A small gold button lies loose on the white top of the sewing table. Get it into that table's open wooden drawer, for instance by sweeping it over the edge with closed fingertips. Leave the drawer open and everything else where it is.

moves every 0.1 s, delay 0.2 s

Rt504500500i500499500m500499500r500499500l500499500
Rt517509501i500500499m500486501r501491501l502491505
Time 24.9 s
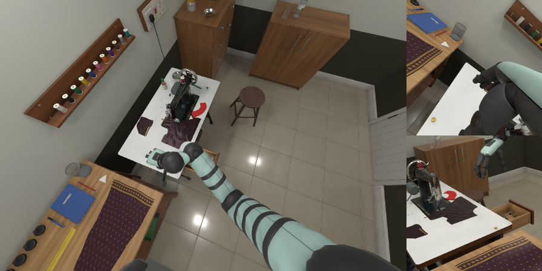C568 R445672280500600500407500538096t515488623i526605624m505606625r484606622l460602603e527645238

Rt518519502i499487503m500484501r501485503l503488505
Rt518534502i498485503m500486501r501485502l503488505
Rt516535498i498485503m500488501r501485501l503487504
Rt513538491i498484501m500489501r501485500l503487503
Rt509537486i499485500m500489500r501485499l502489502
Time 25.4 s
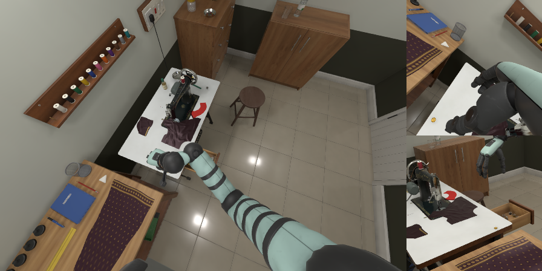C568 R445672280500600500407500538056t539519626i524590627m505589627r486589624l464587609e527645238

Rt505534484i499486500m500489500r501485498l502493501
Rt502529482i499488500m500489500r501487498l501495500
Rt502520485i499490499m500489499r501489498l501496500
Rt503512490i499489499m500489499
Rt505505494i499489498m500490498l501497499
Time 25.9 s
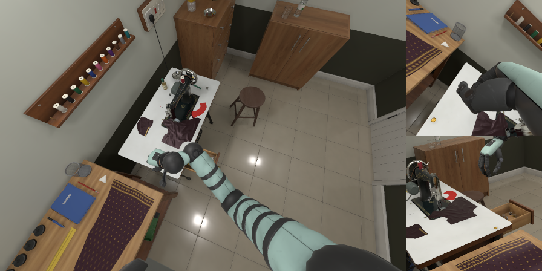C568 R445672280500600500407500538000t549568602i522569628m505571627r488566622l466574611e527645238

Rt506503496i499490499
Rt506502495l501497499
Rt505502495i500496499l501496499 B500498503
Rt505502495l501496499 B499493509
Rt505502495 B499485518
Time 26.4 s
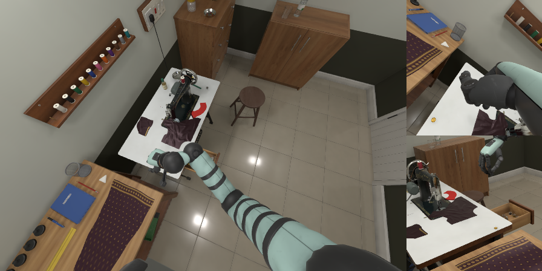C568 R445672280500600500407500538000t558574594i521556626m505561625r488563621l467569610e527645238

Rt505502495 B498478527
Rt505502495 B498471536
Rt505502495 B498464545
Rt504502494 B498458552
Rt504503494 B498453558
